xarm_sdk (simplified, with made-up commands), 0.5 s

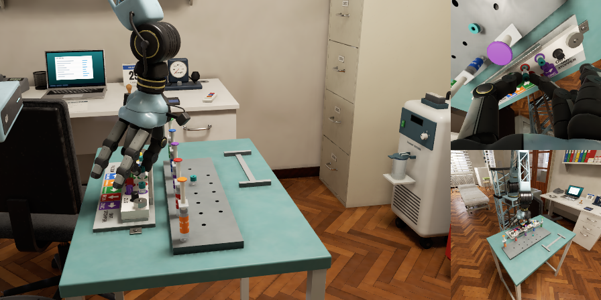R 473 -246 85, -17 7 -98, -71 -70 7, 10, tips 0 -18 176, 30 109 169, 0 15 179, -30 109 169. Camera 395 -1228 466, 25 91 -34, 96 -27 -1
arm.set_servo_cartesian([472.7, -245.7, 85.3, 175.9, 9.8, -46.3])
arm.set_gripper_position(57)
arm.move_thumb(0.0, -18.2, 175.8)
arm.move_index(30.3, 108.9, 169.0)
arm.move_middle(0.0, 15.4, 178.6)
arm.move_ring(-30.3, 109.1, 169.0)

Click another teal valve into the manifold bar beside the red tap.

arm.set_servo_cartesian([472.1, -244.7, 72.8, 175.4, 9.7, -46.4])
arm.set_gripper_position(0)
arm.move_thumb(0.0, -14.1, 174.8)
arm.move_index(30.3, 108.5, 169.2)
arm.move_middle(0.0, 8.8, 176.4)
arm.move_ring(-30.3, 109.0, 169.1)
